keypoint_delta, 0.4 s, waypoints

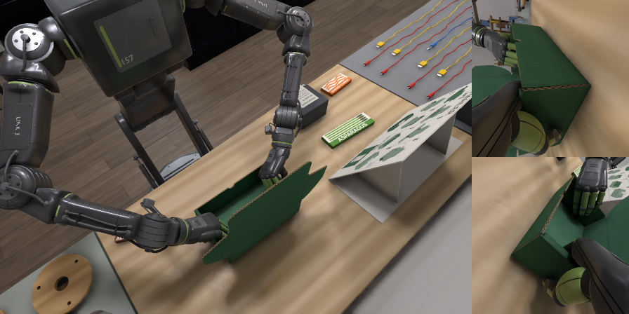R -153 779 287, 6 99 -12, 80 3 60, 4, tips 16 46 120, 21 64 125, 4 65 124, -12 65 121, -27 65 109. L 56 778 420, 35 74 -57, 83 3 56, 4, tips 14 -31 124, 24 -49 125, 4 -50 123, -13 -49 122, -28 -49 109. Base. Camera 807, -8 81 58, 99 10 0

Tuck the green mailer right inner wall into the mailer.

R497500500516500497509498492t499501500i500491498m500498500r500497500l500498500 L501505502496500498503501503t500479493i497508496m501503498r501504498l503504498 B500500500
